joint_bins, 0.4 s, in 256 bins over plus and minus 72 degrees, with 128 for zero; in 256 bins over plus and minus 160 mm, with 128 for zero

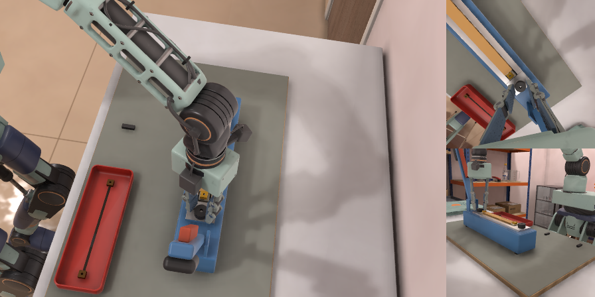R joints 5 43 -13 82 10 57 96, 592 -130 128, 0 0 -100, 90 -43 0, 31. Torso joints 354. Base. Camera 635 -595 988, -2 58 -82, 99 14 7

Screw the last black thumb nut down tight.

140 127 146 127 114 129 55 58 128 128 128 128
